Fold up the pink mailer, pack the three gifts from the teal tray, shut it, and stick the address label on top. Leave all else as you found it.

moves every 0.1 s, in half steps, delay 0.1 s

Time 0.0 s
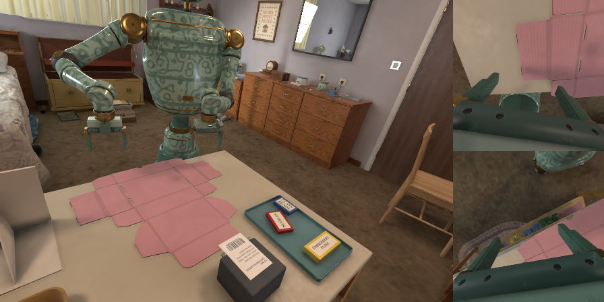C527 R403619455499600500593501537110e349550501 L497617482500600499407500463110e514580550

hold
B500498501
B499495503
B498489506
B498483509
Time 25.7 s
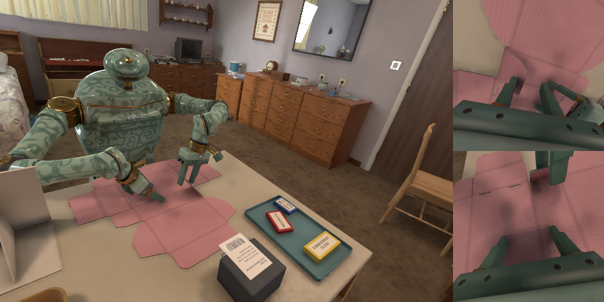C527 R460637419550576542565499424080e361611399 L483624422478596482436472428045e506579502

L489534490490500513500
L493536493492500509500
L497532495495500505500
L498520498
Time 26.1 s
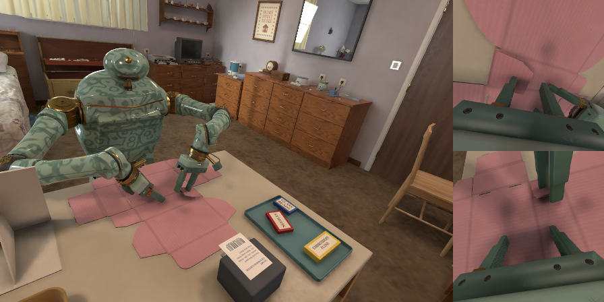C527 R460637419549576542565499424080e361611399 L480631420471593476439462430045e509586504

hold
hold
L502498500
L509468508
L514438514
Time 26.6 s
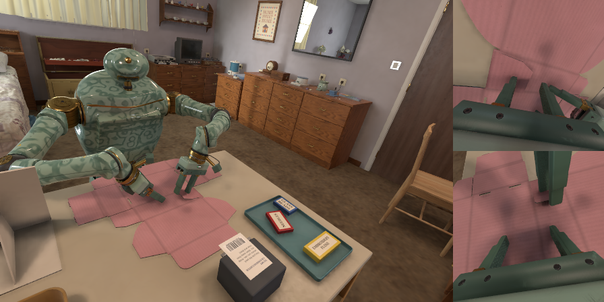C527 R460637419549576542565499424080e361611399 L480632420471592475439462430045e509588504

L513432522
L507442530
L507448534
L502452535502496500500
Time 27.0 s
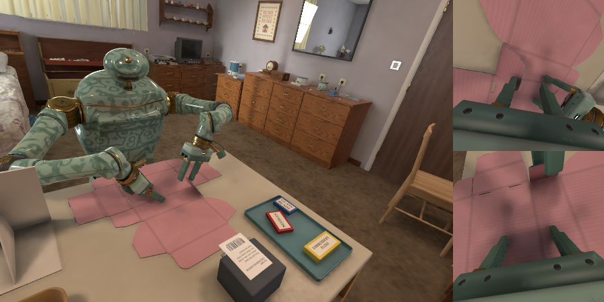C527 R460637419549576542565499424080e361611399 L483619424471592475439462430046e511581509

L485470544506478499500
L464490557512456498506e519496533
L457500564514446498500
L457502564516446499512
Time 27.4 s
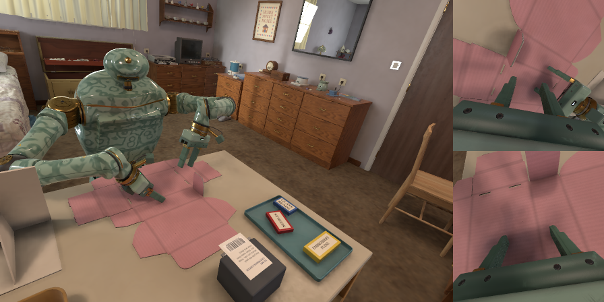C527 R460637419549576542565499424080e361611399 L479613434476594474451465420051e515577516

L459502568516444499500
L458502570516444499512
L455508568516446499500
L450516561516444499512
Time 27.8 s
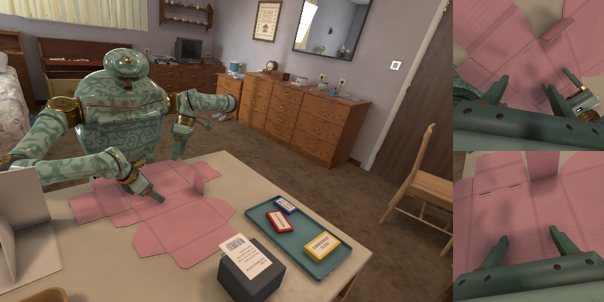C527 R460637419549576542565499424080e361611399 L470613449487596477488475404075e517575521

L444528546517444497500
L438542531517444497503
L434550522516446499500
L436554520516446499500
